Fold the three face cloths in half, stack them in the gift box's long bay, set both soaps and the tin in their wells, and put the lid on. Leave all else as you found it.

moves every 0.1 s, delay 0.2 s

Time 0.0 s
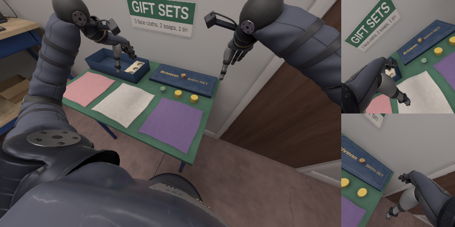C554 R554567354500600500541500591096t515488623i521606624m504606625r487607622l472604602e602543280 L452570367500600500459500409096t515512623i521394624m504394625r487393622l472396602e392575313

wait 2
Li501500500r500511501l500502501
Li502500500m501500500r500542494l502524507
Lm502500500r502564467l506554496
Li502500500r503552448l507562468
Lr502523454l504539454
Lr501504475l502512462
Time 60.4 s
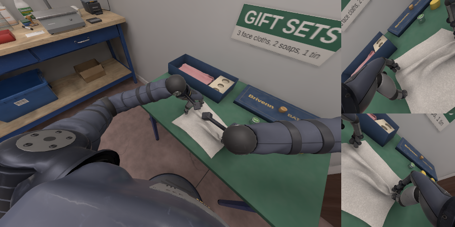C554 R558615299501600500574500568001t518535625i526551626m508551624r490543556l478541551e615544268 L529616341500600501416501446064t515493624i524414626m506414625r490460566l479461560e432596327

L499510500
L500509500
L500506500
hold
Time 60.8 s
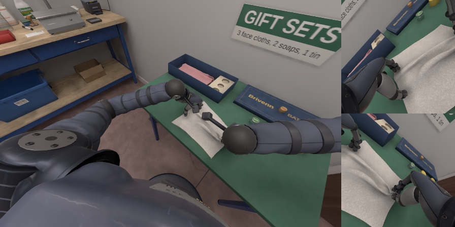C554 R558615299501600500574500568001t518535625i526551626m508551624r490543556l478541551e615544268 L528620340500600501416501446064t515493624i524414626m506414625r490460566l479461560e431597325

hold
Lt501499500m500500501
L499504499t500495500i500504500m500505500
hold
L498504499t500495500
Li500504500m500505500
L498504498t500495500i500504500m500505500
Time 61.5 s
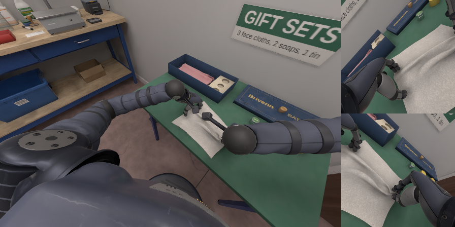C554 R558615299501600500574500568001t518535625i526551626m508551624r490543556l478541551e615544269 L528620340501600501416501446063t515493624i523415626m506415625r490460566l479461560e431598325

L497504498t500495500i500504500m500501500
Lt501495500i500504500
L498504498t501495500i500504500
L498504498t501495500i500505500m500501500
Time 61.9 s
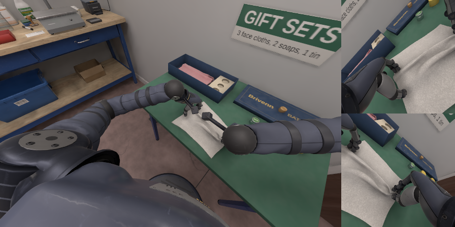C554 R558615299501600500574500568001t518535625i526551626m508551624r490543556l478541551e615544269 L528620340501600501416501446060t514490624i524416626m506416625r490460566l479461560e430598325

L498504498t501495500m500501500
L498504498m500501500
L498504498t501495500m500501500
L498504498m500501500
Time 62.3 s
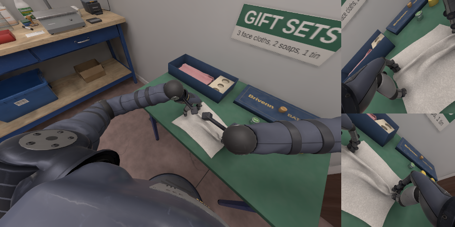C554 R558615299501600500574500568001t518535625i526551626m508551624r490543556l478541551e615544269 L527620340501600501416501446057t514488624i524417626m507414625r490460566l479461560e430598325

L497504498t501500500m499500500
Lt501495500i500502500m500503500
L498504498t502484498i499508499m499509499r500499498l500500498
L497504498t503473494i499514498m499515498r500500497l501500497
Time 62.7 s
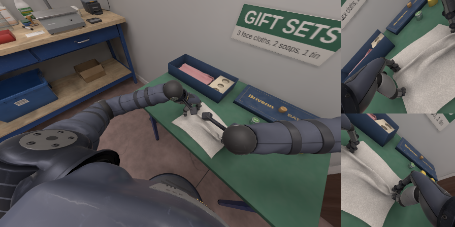C554 R558615299501600500574500568001t518535625i526551626m508551624r490543556l478541551e615544269 L526620339501600501416501446055t514485624i524417626m507413625r490460566l479461560e429598324

Lt503469492i499517498m499517497
L498504499t503474492i499517497m500515497r500500497l501499497
Lt501485495i499516497m500512497r500500497
L497503498t501492498i499516497m500510498l500500498
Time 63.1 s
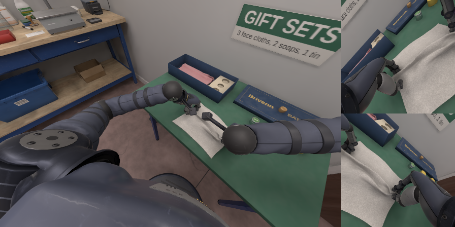C554 R558615299501600500574500568001t518535625i526551626m508551624r490543556l478541551e615544268 L526621339501600501416501446017t517459618i523427625m506428623r490460563l479461557e428598324

L497503498t500494499i499513498m500508499r500500497l500500498
L497503498t501493498i499513497m500507499l500500498
L497503498t501491497i499514496m500508498r500499497l500499498
L497503498t501490496i499516496m500509498l500499498
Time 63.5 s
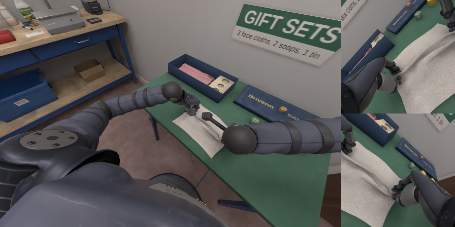C554 R558615299501600500574500568001t518535625i526551626m508551624r490543556l478541551e615544268 L526621338501600501416502446002t517452617i523434625m506436622r490460559l479460554e428598324

L497503498
L497503497t501489495i498517495m499509497r499499499
L497504497t501487494i498518494m499510496l500499499
L497504498r499499499
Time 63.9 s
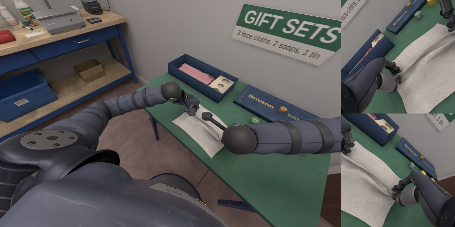C554 R558615299501600500574500568001t518535625i526551626m508551624r490543556l478541551e615544268 L525620338501600501416502446001t518452618i523434625m506438623r491459557l479459552e427598324

Lr500499499
Lr500498499
hold
Lm500510496
hold
R500499500 L498502498
R501497501 L499495499499498502500
R501493501499499501500 L500487500499495502500t501486494
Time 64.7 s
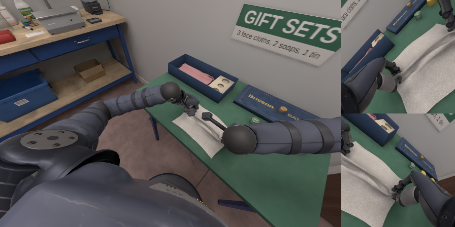C554 R558615299501600500574500568001t518535625i526551626m508551624r490543556l478541551e615544268 L525620338501600501416502445000t517452619i523435625m506438623r490457556l478458551e427598323

R502490501 L502479502499494502500
R503486501499500501500 L503473503499494502500i498517494
R504476503498500502500 L504466503498496503500t501485493i498518494m499511495
R505466504497500503500 L504461505497498503500
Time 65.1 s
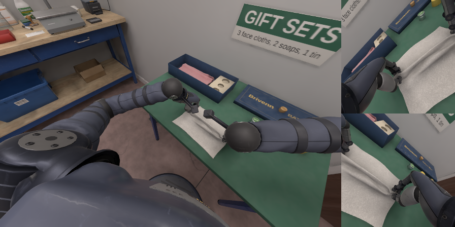C554 R559612299500600499573501568001t518535625i526551626m508551624r490543556l478541551e616542267 L525615338499600500419499441000t517452619i524435625m506439624r490457556l478458551e430596326

R506460504497500503500 L505458505497499503500
R506457505497500503500e507474481 L506456506497499504500t501484492i496517494m500511495
R505456508497500504500t501535484e504475483 L505456509497500504500e521467518
R503458513497500503500 L503458515497501503500e511459517
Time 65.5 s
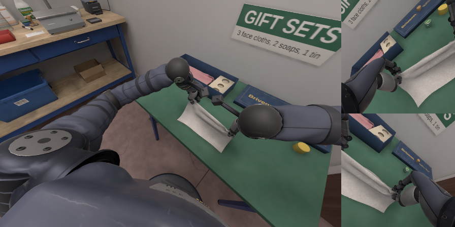C554 R561601300497600496573505568001t518534625i526551626m508551624r490543556l478541551e619534261 L526602339496600496422494438000t517452620i525437625m505439624r490457556l478458551e439589332

R498465524498502502500 L499465527498502502500t502483492i497517494e503465512
R492474535 L495473539500502501500e499476507
R487485543500503499500 L492484548500503499500e494487503
R485492547501504498500 L490491552501504498500t502482491i497518494m500511495e493490502
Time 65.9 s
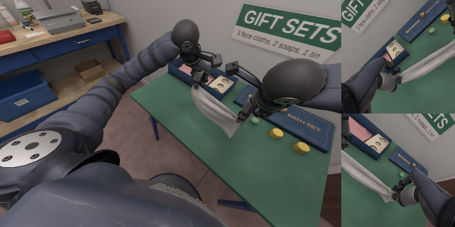C554 R562581307491599492574512567001t518534625i526551626m508550624r490543556l478541551e619525257 L527582346490599492422487439000t517453620i524437626m506440624r490457556l478458551e445574339

R484495548502504498500 L488494552502504498500
R484496547502504498500 L488495551502503498500m499512495
R485497545502504498500 L490495549502503498500i496518493
R487497541502503498500 L491495545502503498500t501481490i496519493m499512494
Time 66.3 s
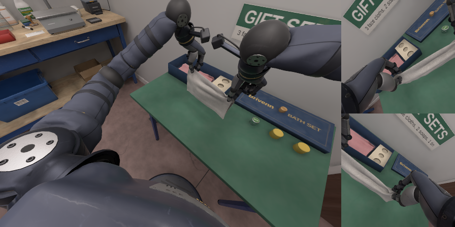C554 R556576326493599492577511563001t518534625i526551626m508550624r490543556l478541551e608522269 L524576367491599493418489443000t517453620i525437626m507440624r490457556l478458551e443569340

R490498531502502499500 L493496534
R494499520502502499500 L496497521502501499500
R498500509 L498499509
Ri492482492 L499499503
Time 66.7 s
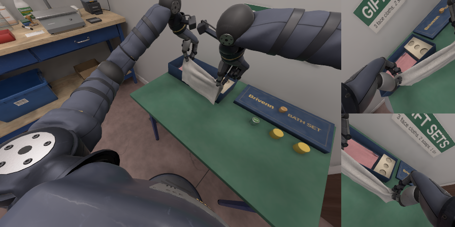C554 R550574343494600494580508560001t517534625i526551626m508551624r490543556l478541551e595522279 L520574386493600495416492446000t517453621i525438626m506440625r490457556l478458551e445565341

hold
hold
hold
hold
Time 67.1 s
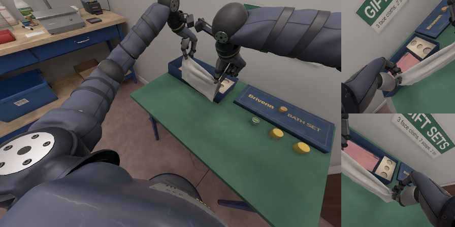C554 R549574346495600495580507559001t517534625i525550626m508550624r490543556l478541551e593522281 L519574389494600496416493447000t517453621i525438626m506440625r490457556l478458551e445564341

hold
hold
hold
hold
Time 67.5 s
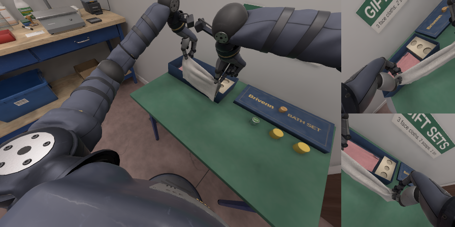C554 R549574346495600495580507559001t517534625i525551626m508550624r490543556l478541551e593522280 L520574389494600497416493447000t517453621i525438626m506440625r490457556l478458551e445564341

hold
B502500503
B512500514
B527501532
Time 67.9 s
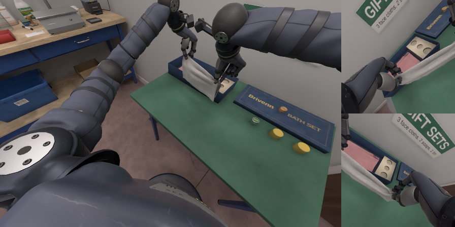C554 R549574346495600495580507559001t517534625i525551626m508550624r490543556l478541551e593522280 L520574389494600497416493447000t517453621i525438626m506440625r490457556l478458551e445564341

R500503504 L499503504 B540502549
B545502555
B540502548
B527501534
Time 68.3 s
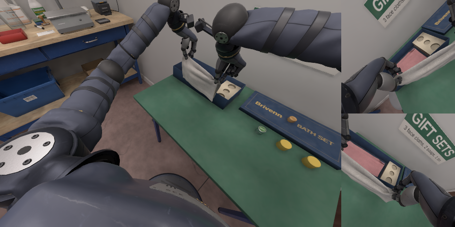C554 R549574346495600496580507559001t517534625i525551626m508550624r490543556l478541551e593523286 L519573389494600497416493447000t517453621i525438626m506440625r490457556l478458551e443564344

hold
R500496491 L500494491
hold
hold
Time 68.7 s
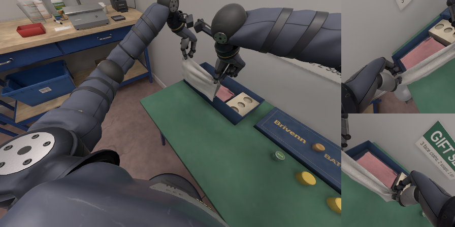C555 R549575345495600494580508559001t517534625i525551626m508550624r490543556l478541551e592522277 L519575388494600496416492447000t517453621i525438626m506440625r490457556l478458551e443564338

hold
hold
hold
hold
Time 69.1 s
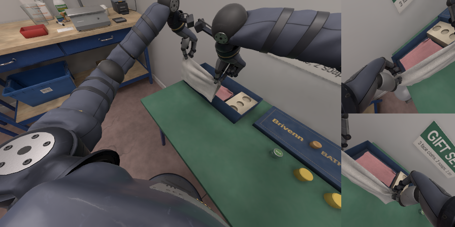C554 R549574346495600496581507559001t517534625i525551626m508550624r490543556l478541551e593523281 L520574389494600497416493447000t517453621i525438626m506440625r490457556l478458551e445564342

hold
hold
hold
hold
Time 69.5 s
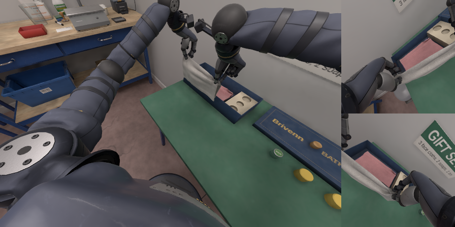C554 R549574346495600496581507559001t517534625i525551626m508550624r490543556l478541551e593523281 L520574389494600497416493447000t517453621i525438626m506440625r490457556l478458551e445564341

L500499499
hold
hold
R504500503 L503500503
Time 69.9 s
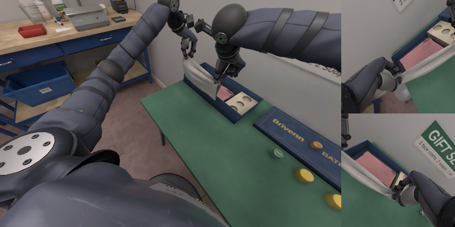C554 R549574346495600495580507559001t517534625i525551626m508550624r490543556l478541551e593523281 L519574389494600497416493447000t517453621i525438626m506440625r490457556l478458551e445564341

R510500507 L508500506
R519500513501500499500 L516500511501500499500
R526500519 L523500516
R531501522501500499500 L527501520501500499500
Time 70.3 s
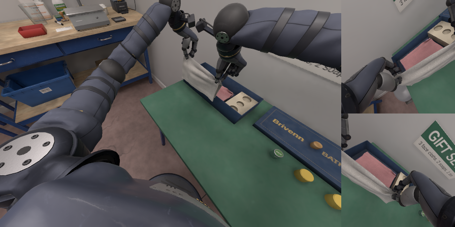C554 R551574347495600495581507559001t517534625i525551626m508550624r490543556l478541551e594523280 L521574390494600496416493447000t517453621i525438626m506440625r490457556l478458551e447564341

R533503524501499498500 L528502521501499498500
R526511519501499498500 L521510516502499498500
R514522510502500498500 L511522509502500498500
R504530502502500497500 L501531502502500498500
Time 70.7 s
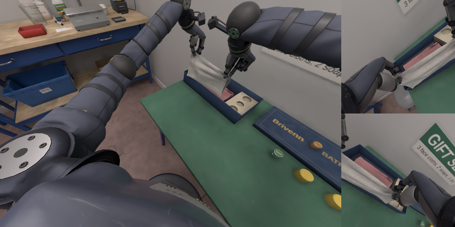C554 R562575355496600496581505559001t517534625i525551626m508550624r490543556l478541551e596525280 L530574397495600497416495447000t517453621i525438626m506440625r490457556l478458551e459559341

R498533498502500497500 L496533499502500497500
R500531500502500498500 L499530500
R507526504502500498500 L506526505502500498500
R514522508501500498500 L513521509502499498500
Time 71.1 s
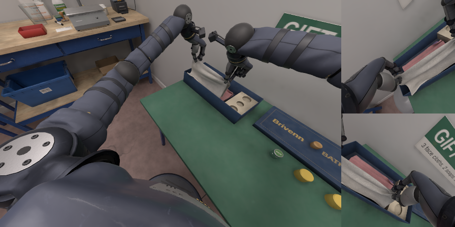C554 R567586359500600498580501559001t517534625i525551626m508550624r490543556l478541551e597530281 L534586400499600500416499446000t517453621i525438626m506440625r490457556l478458551e458567340

R517518510501500498500 L516519511501499498500
R517517511502500498500 L516516511501500498500
R516516511502500498500 L515515511502500498500
R516515510502500498500 L515515511502500498500
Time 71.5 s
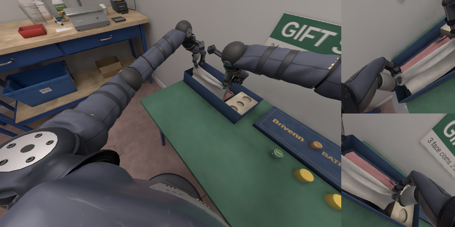C554 R571595361502600500580498559001t517534625i525551626m508550624r490543556l478541551e597536282 L538595403501600501416502446000t517453621i525438626m506440625r490457556l478458551e462571339

R515515509502500497500 L514515510502500498500
R514513509 L513513509502500498500
R512511507501500498500 L511511508502500498500
R508507505 L507507505
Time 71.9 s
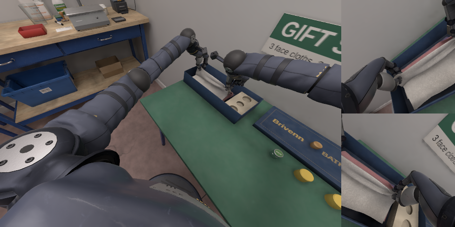C554 R578603367506600503580493559001t517535625i525551626m508550624r490543556l478541551e598540283 L546603408505600503416506446000t517453620i525438626m506440625r490457556l478458551e470570338

R504503502
hold
hold
hold
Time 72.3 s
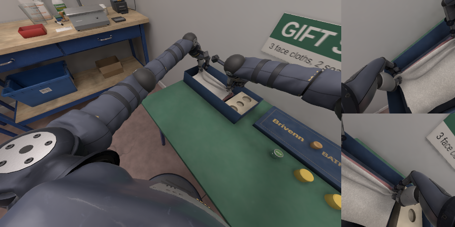C554 R582607369507600504580492559001t517535625i525551626m508550624r490543556l478541551e597542283 L549606410506600505416508447000t517453620i525438626m506440625r490457556l478458551e474569336

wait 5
R501499500t501531486i494484493m497491494r500500501 L500499501t501484492i497516494m500510495
R501497500t499511496i499503501m499505499r500500503l501499502 L501497501t500501499i498504497m500500498r500502504l500501501
R501491500501500499500t498485500i500523501m499525501r500498508l501498505 L501492501501500499500t498523503i499489499m500486500r500504505l501502505
R501484499501499498500t498475500i501532500m500528502r500498506l501498508 L500485499501500498500t498533504i499484499m500481501r500502509l501502508
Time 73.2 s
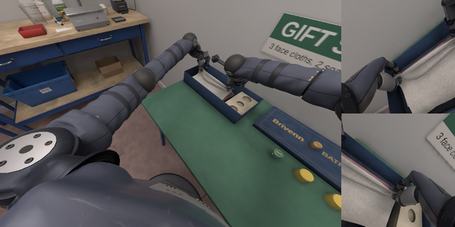C554 R582606369507600504580492559001t517534625i525551626m508550624r490543556l478541551e597542283 L549606411506600505416508447000t517453620i525438626m506440625r490457556l478458551e475569337

R500475494502498497500t498469500i500527498m499524501 L499476495502501497500t498534503i499482500m500482501
R500470487502498498500t499483499i498516497m499515499r500500502 L501471488503503497500t499517501i500491500m500491500r500500504
R506476472500495499500t500495499i498505498m499507499r500500502 L505478475503507499500t500505500m500498500r500500502e483505504
R513486459499492500500i499501500m500503500l500500501 L512488461502512501500
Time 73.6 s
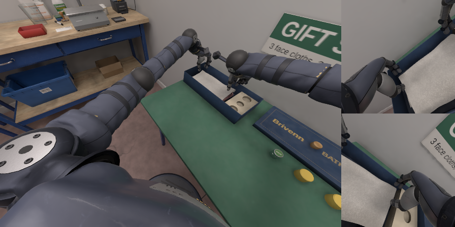C554 R582600368510599506579489560049t515514625i526580627m507578626r490541563l479539558e599538282 L550600410509599507416511447043t515481624i524423625m506423625r490460564l479461558e472569337

R517493452498490501500r500500502 L516496454502515503500
R518495451497489502500 L517498452502515503500t500499500
R517496451497489502500 L516500451502516503500
R516497450497489502500 L515500451502516503500
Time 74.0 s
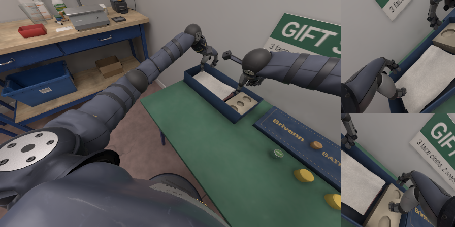C554 R587592353510599507572488568060t515509624i524584625m506584625r490541565l479539560e612532269 L554593396509599510409513461051t515486624i524420625m506421625r490460566l479460559e466572338

R517496450497489502500 L516500451502516503500
R518496450497489502500 L517499451502516503500
R518496450497489502500 L517499452502516503500
R517497451497489502500 L516500452502515503500
